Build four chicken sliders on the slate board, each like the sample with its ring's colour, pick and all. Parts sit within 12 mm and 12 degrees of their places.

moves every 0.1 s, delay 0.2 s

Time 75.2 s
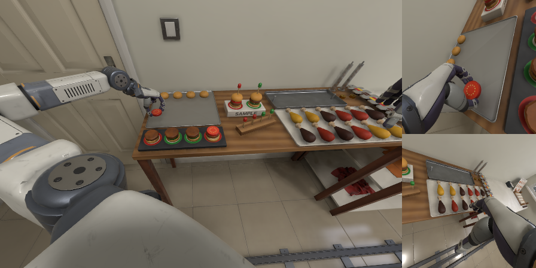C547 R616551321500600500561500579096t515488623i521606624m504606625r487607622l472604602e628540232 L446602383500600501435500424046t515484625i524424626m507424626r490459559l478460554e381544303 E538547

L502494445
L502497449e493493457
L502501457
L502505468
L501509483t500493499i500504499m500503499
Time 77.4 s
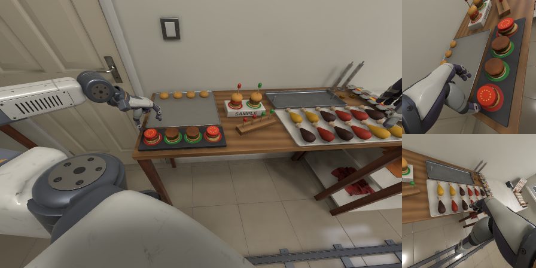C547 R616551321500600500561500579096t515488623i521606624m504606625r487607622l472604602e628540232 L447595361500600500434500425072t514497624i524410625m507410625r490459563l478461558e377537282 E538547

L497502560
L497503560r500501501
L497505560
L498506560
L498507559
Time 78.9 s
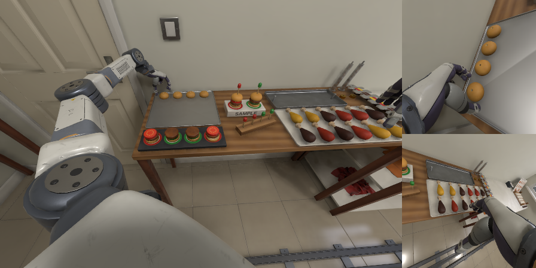C547 R616551321500600500561500579096t515488623i521606624m504606625r487607622l472604602e627540232 L444604437500600500434500425072t514497625i524410625m507410625r490460566l479461559e413557341 E538547

hold
L499512501t501496500i500505500m499505500
L498522502
L499522502i500505500m500505500
L500514502t500496500i500505500m500505500
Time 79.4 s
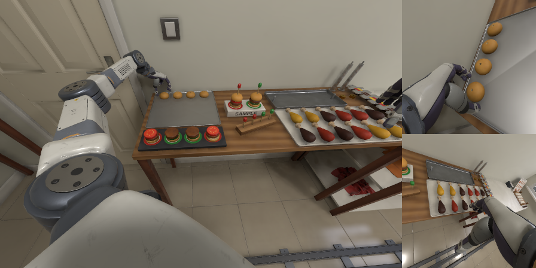C547 R616551321500600500561500579096t515488623i521606624m504606625r487607622l472604602e628540232 L443606438500600500434500425070t515496625i524410625m507411625r490460566l479461559e414558341 E538547

L500507501t500496500i500505500m500505500
Lt500496500i500505500m500505500
Lt500496500i500505500m500505500
Lt500496500i500505500m500505500
Lt500501500i500505500m500501500
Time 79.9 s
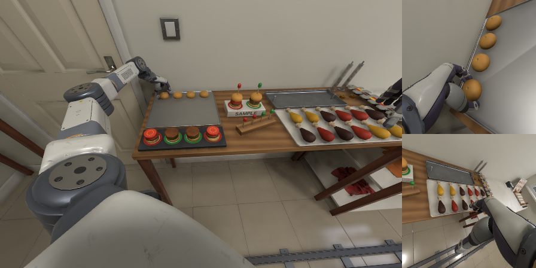C547 R616551321500600500561500579096t515488623i521606624m504606625r487607622l472604602e628540232 L443612439500600500434500425056t515490625i524419625m506419625r490460566l479461559e415560342 E538547

Lt500499500i499500500
Lt500494500i499501500m500502500r500500499l500500499
Lt500492500r500500497l500500497
L500501500i500503500m500503500l501500497
L500498498m500504499r500500497
L500493496i500504499r500500497l501499498
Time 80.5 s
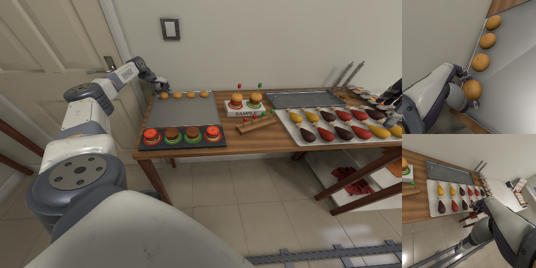C547 R616551321500600500561500579096t515488623i521606624m504606625r487607622l472604602e628540232 L443612439500600500434500425052t515489625i523422625m506422625r490460565l479461559e415560342 E538547

L500488486
L501485472r499499498l500499498
L501484456
L502484446
L503484442t500494499m500504499r500499499l500500499
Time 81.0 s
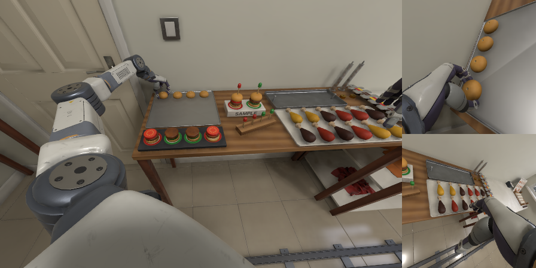C547 R616551321500600500561500579096t515488623i521606624m504606625r487607622l472604602e627540231 L443609433500600500434500425050t515488625i524423625m506423625r490460561l479460555e408558337 E538547

L504485440
L504486440
L503487439e473480457
L503488440e477482457
L503489440e480483456
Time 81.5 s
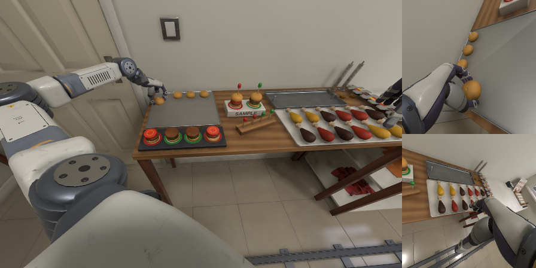C547 R616551321500600500561500579096t515488623i521606624m504606625r487607622l472604602e628540232 L445601406499600501435500424047t515486624i524424625m506423625r490458559l479460554e389547317 E538547

L503490439e483484455
L503491440
L503492440i500503501
L502495440
L502500445
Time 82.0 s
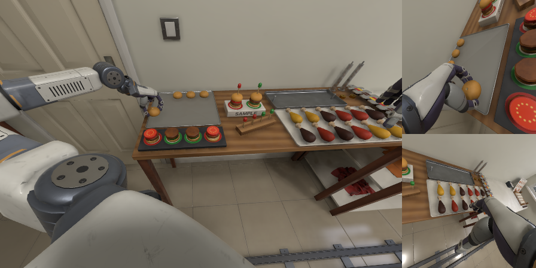C547 R616551321500600500561500579096t515488623i521606624m504606625r487607622l472604602e628540232 L447596376500600501435500424047t515486624i524424625m506424625r490458559l479460554e379539294 E538547

L502506455t501494500i500504500m500504500
L502511470
L501514486
L500512496
hold
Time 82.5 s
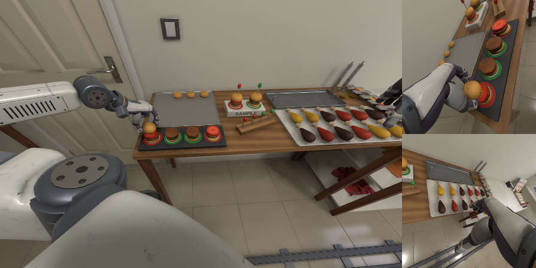C547 R616551321500600500561500579096t515488623i521606624m504606625r487607622l472604602e628540232 L448596353500600501434500424046t515486624i524425626m506425625r490458559l479460554e377533274 E538547

L500502500
hold
hold
hold
L500500501t500496500i500502500m500502500
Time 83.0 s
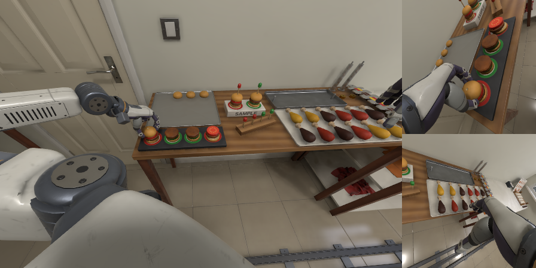C547 R616551321500600500561500579096t515488623i521606624m504606625r487607622l472604602e628540232 L448600350500600500434500425045t515485625i524426626m506425625r490458559l479460554e377532274 E538547

L500499501t500499500i500501500m500501500
Lt500502500i500498500m500498500
L500498500t500504500i500496500m500496500
L500492500t500506500i500490500m500492500r500500501l500500501
L500485500t500513500i500484500m500486500r500500502l500500502e499503496
L501473503t500508500i499487499r500500503l500500503e499504498
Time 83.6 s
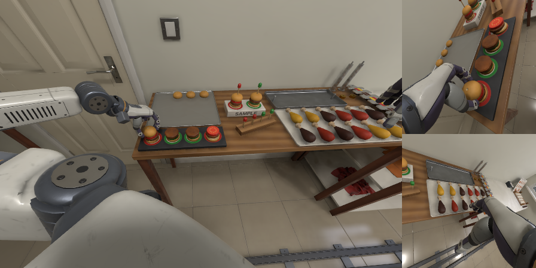C547 R616551321500600500561500579096t515488623i521606624m504606625r487607622l472604602e628540232 L448599350500600500434500425049t515487625i524424626m506423625r490458559l479460554e377532274 E538547

L502465509i499493499r500500503l500500503
L505469527
L508480545r500500502l500500502
L511493557r500500502
L511499560
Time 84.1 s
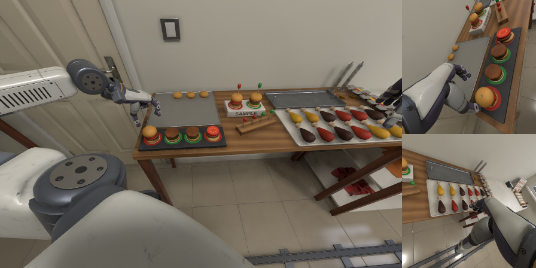C547 R616551321500600500561500579096t515488623i521606624m504606625r487607622l472604602e628540232 L449587355500600501434500424073t515497625i523409625m506410625r490458563l478460557e377534277 E538547

L511504559i500501500r500501501
L511505559r500501501l501501501
L511508559
L511510559r500501501
L511512558
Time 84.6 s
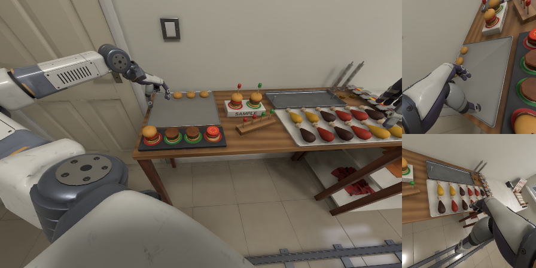C547 R616551321500600500561500579096t515488623i521606624m504606625r487607622l472604602e628540232 L454586386500600500434500425072t515497625i523410625m506410625r490459565l478460559e383540305 E538547

L511512558
L510514558
L510515557
L510518556
L510519554e545517533
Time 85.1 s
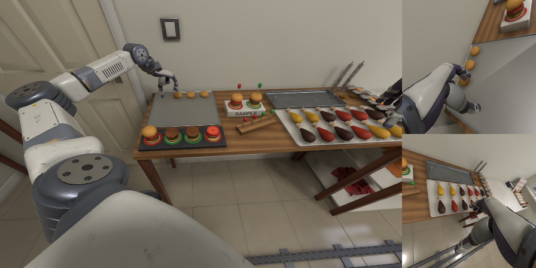C547 R616551321500600500561500579096t515488623i521606624m504606625r487607622l472604602e628540232 L460592415500600499434500425072t515497625i523410625m506410625r490460566l479461559e397553328 E538547

L508520546
L506518536
L503517523
L501513513
L500507505
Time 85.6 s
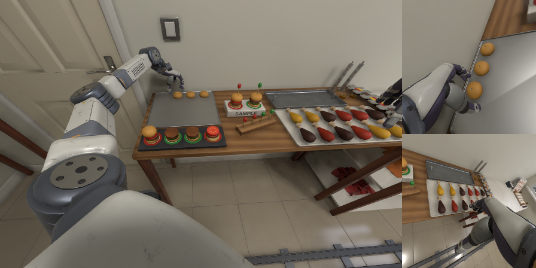C547 R616551321500600500561500579096t515488623i521606624m504606625r487607622l472604602e627540231 L464602437500600499434499425072t515497625i523410625m506410625r490460566l479461559e418561343 E538547

hold
hold
L499511502t500496500i500505500m500505500
L499522503
L500523503i500505500m500505500
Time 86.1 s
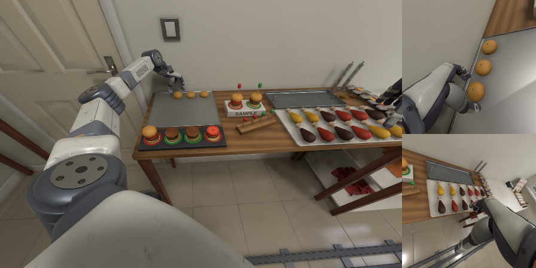C547 R616551321500600500561500579096t515488623i521606624m504606625r487607622l472604602e628540232 L464605439500600500434500425072t515497625i523410625m506410625r490460566l479461559e422563345 E538547

L500514502t500497500i500505500m500505500
L500506501t500497500i500505500m500505500
Lt500497500i500505500m500505500
L500501500t500496500i500505500m500505500
Lt500496500i500505500m500505500
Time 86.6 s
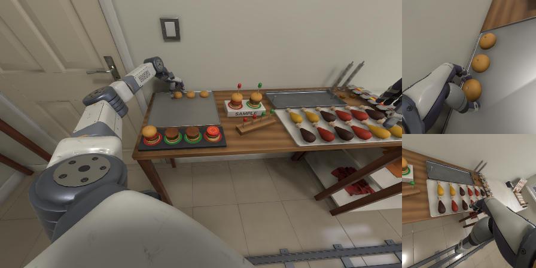C547 R616551321500600500561500579096t515488623i521606624m504606625r487607622l472604602e628540232 L464612440500600500434500425059t515492625i523419625m506418625r490460566l479461559e424566346 E538547

Lt500496500i500505500m500505500
Lt500499500i501500500m500501500
Lt500495500i500501500m500502500r500500498l500500499
Lt500494499m500501499r500500497l500500497
Lt500493499i499503499m500503499
L500497499i500504500m500504499r500500497
L500493496r500500497l501499498
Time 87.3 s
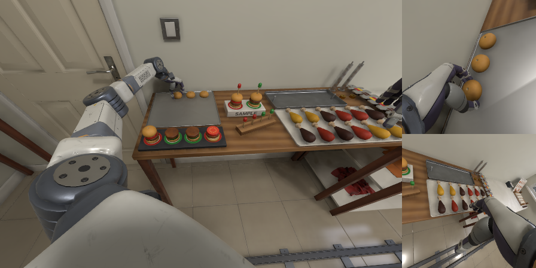C547 R616551321500600500561500579096t515488623i521606624m504606625r487607622l472604602e628540232 L464613441500600500434500425052t515489625i524422625m506422626r490460564l479461558e424566346 E538547

L501488487i500504500l501499498
L502487473r500499498
L502487459
L502487449r500499499l500500499
L504487443
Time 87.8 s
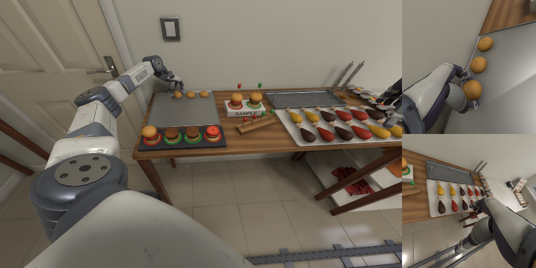C547 R616551321500600500561500579096t515488623i521606624m504606625r487607622l472604602e628540231 L464609435500600500434500424050t515488624i524424625m506423625r490460561l479460555e417564342 E538547

L504488440
L504489441
L504489441
L504490441t501494500i500504500m500504500r499499499
L504490441
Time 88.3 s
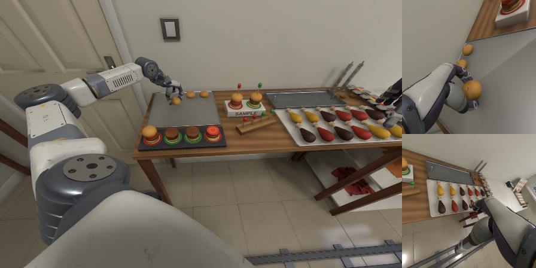C547 R616551321500600500561500579096t515488623i521606624m504606625r487607622l472604602e628540232 L466603408499600501435500424049t515488624i524424625m506424625r490459560l479460554e397554327 E538547

L504491442e481478469
L504492442e483482469
L504493442
L504493443t500493500i499503500m500504499
L503496448
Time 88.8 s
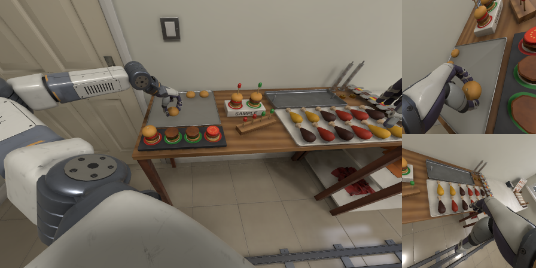C547 R616551321500600500561500579096t515488623i521606624m504606625r487607622l472604602e628540232 L468598379500600501435500424046t516487624i524426626m506425626r490458559l479460554e386541312 E538547

L503498455
L503502466
L502504478
L501504489
L500503496
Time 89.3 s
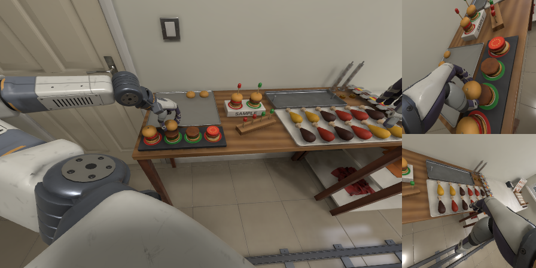C547 R616551321500600500561500579096t515488623i521606624m504606625r487607622l472604602e628540232 L470596355500600501435500424045t515486625i524426626m506425626r490458559l479460554e381534298 E538547

L500501499
hold
hold
hold
Le497511500
Le497518501
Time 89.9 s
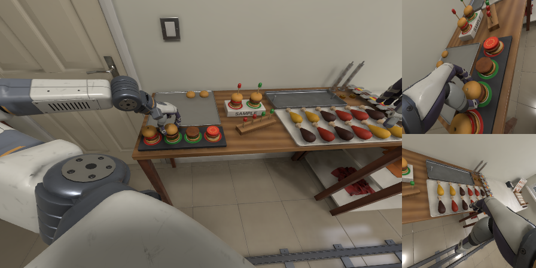C547 R616551321500600500561500579096t515488623i521606624m504606625r487607622l472604602e628540232 L470597352500600500434500425045t515485625i523426626m506426625r490458559l479460554e381533297 E538547

Le496522501
Le497521501
Le498520501
Le499518501
Le499519501
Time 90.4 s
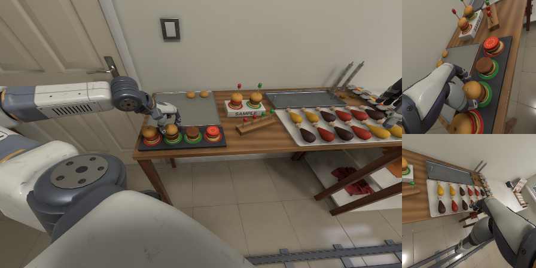C547 R616551321500600500561500579096t515488623i521606624m504606625r487607622l472604602e628540232 L470598352500600500434500424044t515485625i523426626m506426625r490458559l479460554e380541297 E538547

Le499518501
Le499519502
hold
hold
Lt499495499i500503499
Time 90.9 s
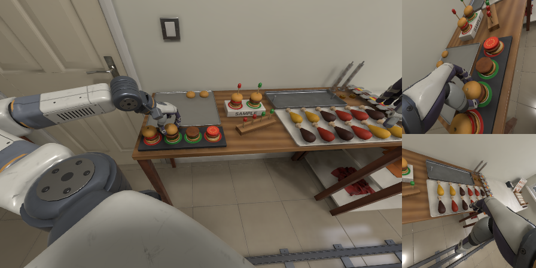C547 R616551321500600500561500579096t515488623i521606624m504606625r487607622l472604602e628540232 L470597352500600500434500425044t515485625i523426626m506426625r490458559l479460554e379550297 E538547

hold
hold
hold
L500505501
L500508501
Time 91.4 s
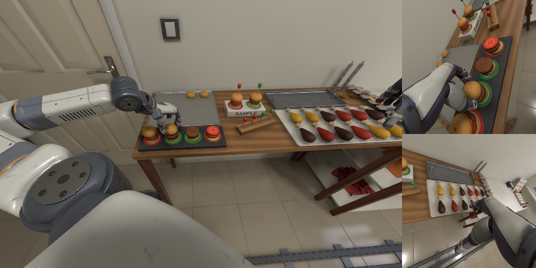C547 R616551321500600500561500579096t515488623i521606624m504606625r487607622l472604602e628540232 L470598352500600500434500425044t514485624i524427625m506426625r490458559l479460554e379552298 E538547

L500507500
hold
hold
hold
Lt501496500i500502500m500502500
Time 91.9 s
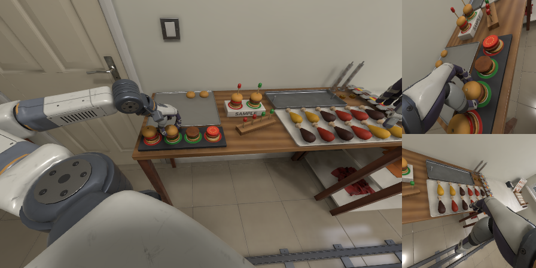C547 R616551321500600500561500579096t515488623i521606624m504606625r487607622l472604602e628540232 L470600352500600500434500425044t514486624i524427625m506426625r490458559l479460554e379551298 E538547

L500500500t500499500i500501500m500501500
L500499500t500501500i500499500m500499500
L500498500t500503500i500497500m500497500
L500492500t500505500i500494500m500494500
L500485500t500514500i500484500m500484500r500500502l500500502
L500472500t500510500m500486500l500501504
L501465504t501505500e503505509
L504473523r500500502l501501504
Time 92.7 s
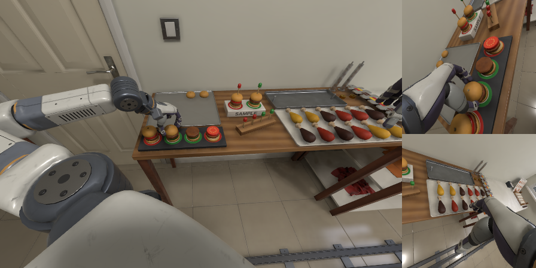C547 R616551321500600500561500579096t515488623i521606624m504606625r487607622l472604602e628540232 L470597352500600500434500424057t514492624i524420626m506419626r490458559l479460554e379551298 E538547

L508489543r500500502l500500502
L510501557r500500502
L510507559r500500502l500500501
L510509558r500500502
L510509558
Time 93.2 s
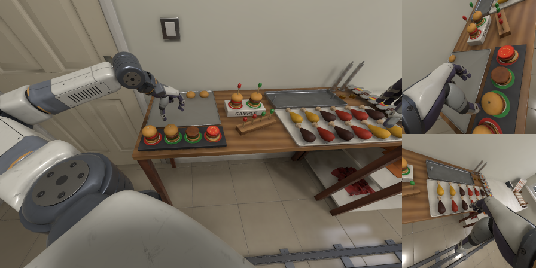C547 R616551321500600500561500579096t515488623i521606624m504606625r487607622l472604602e628540232 L472587366500600500434500425072t515497624i524410625m506409625r490459563l478461559e384551309 E538547

L510510559r500501501
L510511559r500501501
L510512558
L510512558e532501532
L510512558501500500500e534500530
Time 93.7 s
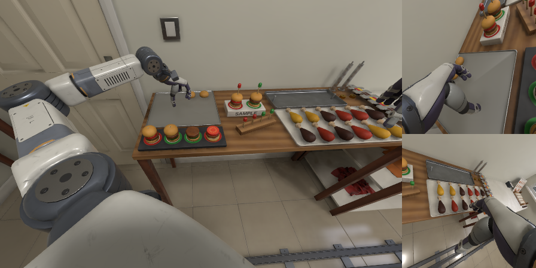C547 R616551321500600500561500579096t515488623i521606624m504606625r487607622l472604602e628540232 L477591395500600499434499425072t515497624i524410625m506409625r490459565l478461560e396551327 E538547

L509513557e537501530
L509514557e542505528
L509515555e545504527
L508515547e543505522
L506514539
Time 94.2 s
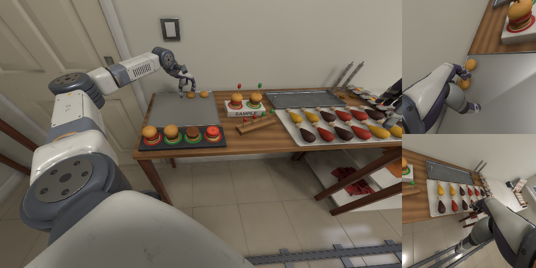C547 R616551321500600500561500579096t515488623i521606624m504606625r487607622l472604602e628540232 L482598423500600499434499425072t515497624i524410625m506409625r490460566l478461560e415553342 E538547

L504512526501500500500
L502510516
L500506507
hold
hold
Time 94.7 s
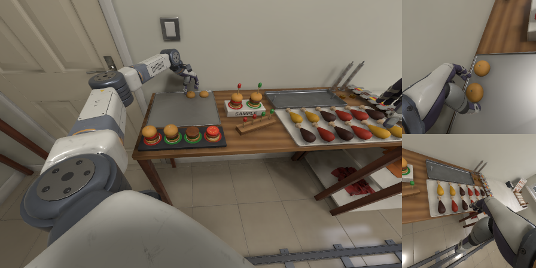C547 R616551321500600500561500579096t515488623i521606624m504606625r487607622l472604602e627540231 L485604440500600499434500425072t515497624i524410625m506409625r490460566l478461560e432555350 E538547

L500500500
hold
L499506501t500495500i500505500m500505500
L498517503
L498522504t500495500i500505500m500505500
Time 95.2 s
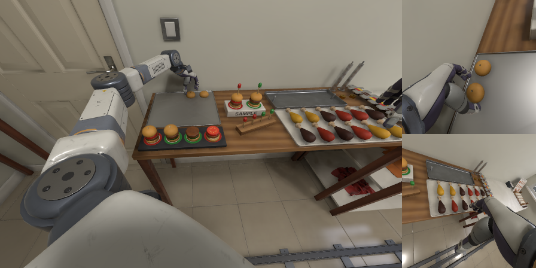C547 R616551321500600500561500579096t515488623i521606624m504606625r487607622l472604602e628540232 L485605441500600500434500425072t515497624i524410625m506409625r490460566l478461560e433556350 E538547

L498518503t500495500i500505500m500505500
L499510501t500496500i500505500m500505500
L499504500t500496500i500505500m500505500
L500501500t500496500i500505500m500505500
Lt500496500i500505500m500505500
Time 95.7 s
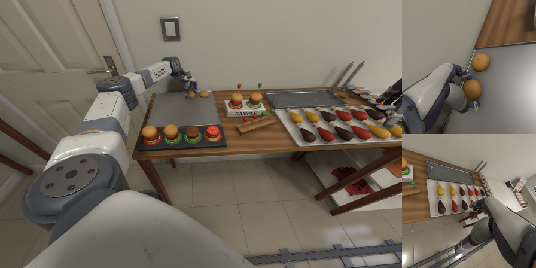C547 R616551321500600500561500579096t515488623i521606624m504606625r487607622l472604602e628540231 L484613442500600500434500425056t515489624i524418625m506418625r490460566l478461560e434559350 E538547

Lt500501500i500505500m500505500
Lt500496500i500501500m500501500
Lt500493499m500501499r500500497l501500497
hold
Lt500492499i499503499m500503499r500500497
L500499500t500494500i499505499m500504499r500500497l501500497
L500495497t500495500
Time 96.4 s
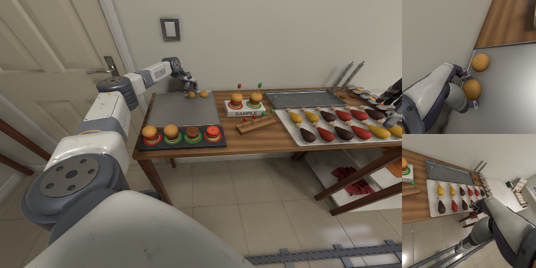C547 R616551321500600500561500579096t515488623i521606624m504606625r487607622l472604602e628540232 L484613442500600500434500425051t515487624i524421626m506420625r490460563l479461557e434559351 E538547

L501490492i500504500r500499498l500499498
L501486479
L502484464
L503484451t501494500i500502500m500503500r500499499l500499499
L504484443
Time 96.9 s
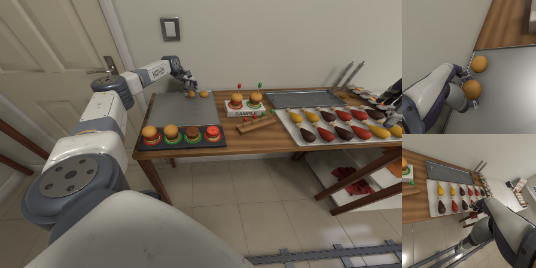C547 R616551321500600500561500579096t515488623i521606624m504606625r487607622l472604602e627540231 L485609438500600500434500425050t515487624i524423625m506422625r490459560l479460554e429557349 E538547

L505485440
L505485440
L506486441
L505487440
L505488440
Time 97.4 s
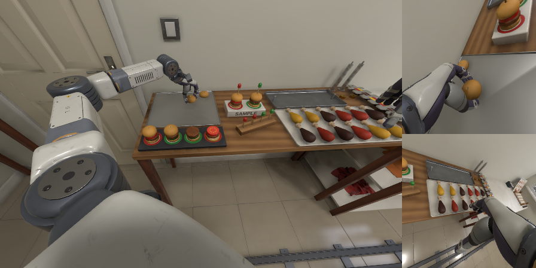C547 R616551321500600500561500579096t515488623i521606624m504606625r487607622l472604602e628540232 L487602412500600501434501425049t516486624i524422625m506422625r490458559l478459554e409554338 E538547

L505489440
L506490439t500494500i499504500m500504500
L506492439
L505494440
L505497442
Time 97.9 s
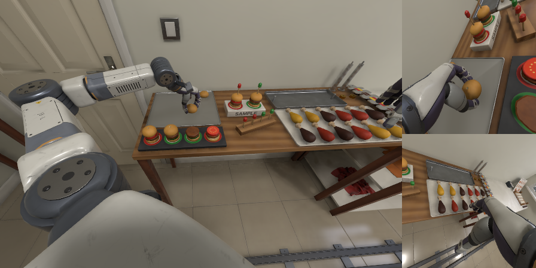C547 R616551321500600500561500579096t515488623i521606624m504606625r487607622l472604602e628540232 L489596382500600501434501425048t516485625i524423625m506422625r490458559l478459554e398552328 E538547

L504503451
L503509461
L502513477
L501514490
L500510499
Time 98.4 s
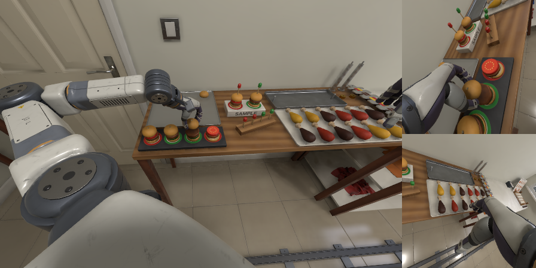C547 R616551321500600500561500579096t515488623i521606624m504606625r487607622l472604602e628540232 L491595358500600501434501425047t515485625i523424626m506423626r490458559l478459554e393551323 E538547

L500504500
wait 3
Lt500497500i500501500m500501500
L500499501t500501500i500499500m500500501
Lt500502500i500498500m500498500
L500498500t500504500i500496500m500496500
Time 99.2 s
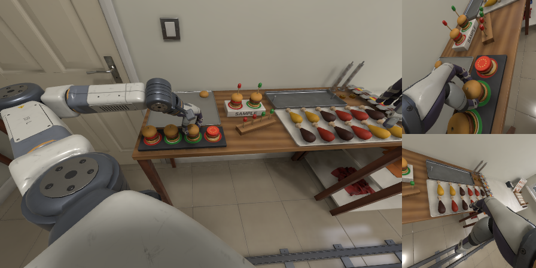C547 R616551321500600500561500579096t515488623i521606624m504606625r487607622l472604602e628540232 L492600353500600500434500425046t515485625i523424626m506423626r490458559l478459554e393551322 E538547

L500493500t500510500i500489500m500489499r500500502l500500501
L500485500t500512500i500488500m500488500r500502503
L500472500t500508499m500491499r500501505l500500502
L501464504r500501504
L504473522r500500502l500500502
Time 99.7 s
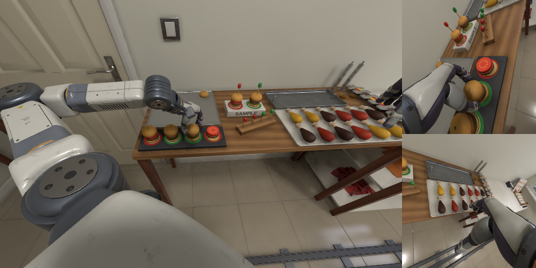C547 R616551321500600500561500579096t515488623i521606624m504606625r487607622l472604602e628540232 L492597353500600500434500425066t515494625i523414626m507414626r490459561l478459554e393551322 E538547

L507489543r500500502
L509502556l500500502
Re499500500 L509507559e519499520
L509509559
L509508559l500501501
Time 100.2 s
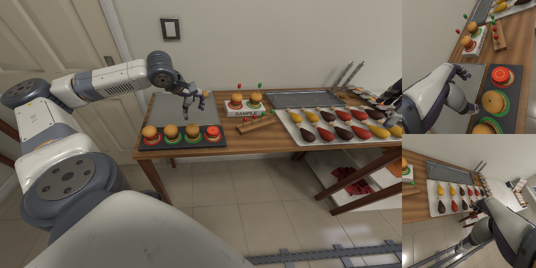C547 R616551321500600500561500579096t515488623i521606624m504606625r487607622l472604602e628540232 L493587364500600500434500425072t515497624i523410626m507410625r490460565l478459557e398551328 E538547

L509510558l501502502
L509511559
L509511558
L509512558
L509512558
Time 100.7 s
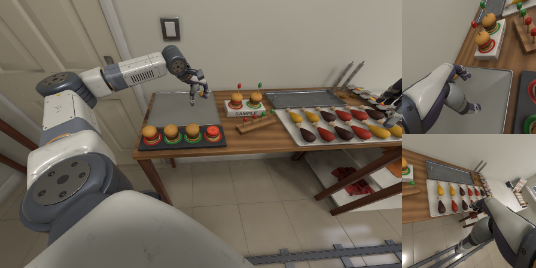C547 R616551321500600500561500579096t515488623i521606624m504606625r487607622l472604602e628540232 L498591396500600499434499425072t515497624i523410626m507410625r490460566l479461559e410551339 E538547

L509514558
L509515557e543502519
L509516555
L507514548
L506514539
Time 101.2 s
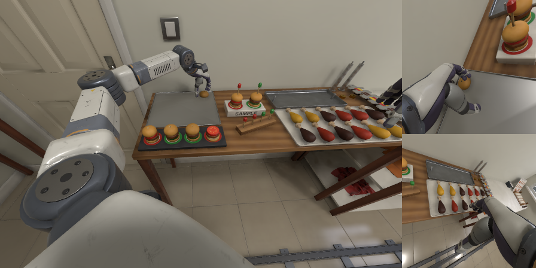C547 R616551321500600500561500579096t515488623i521606624m504606625r487607622l472604602e628540232 L503598425500600499434499425072t515497624i523410626m507410625r490460566l479461560e429553349 E538547

L504512527
L502510516
L501506508
hold
hold
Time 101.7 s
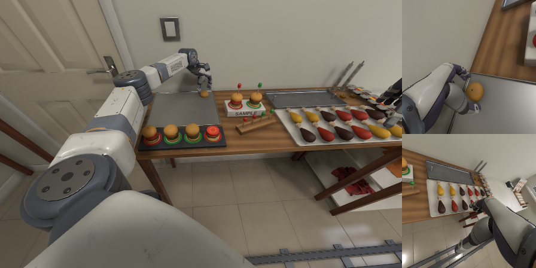C547 R616551321500600500561500579096t515488623i521606624m504606625r487607622l472604602e627540231 L505603441500600499434500425072t515497624i523410626m507410625r490460566l479461560e448556354 E538547

hold
L499512501t500493500i500503499m500505500
L498522502
L498523503i500504500m500505500
L499514502t500494500i501506500m500505500
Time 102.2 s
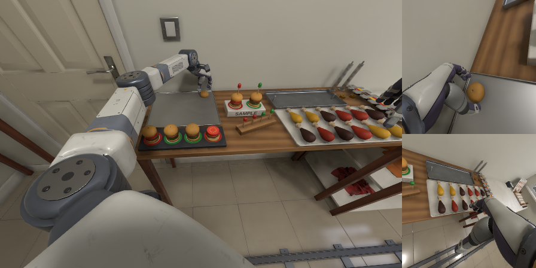C547 R616551321500600500561500579096t515488623i521606624m504606625r487607622l472604602e628540232 L505605443500600500434500425071t515496624i523411626m507410625r490460566l479461560e449557354 E538547

L501506501t500495500m500505500
L501503500t500495500i500505500m500505500
L500501500t500496500i500505500m500505500
Lt500501500i500505500m500500501
Li500501500m500499500
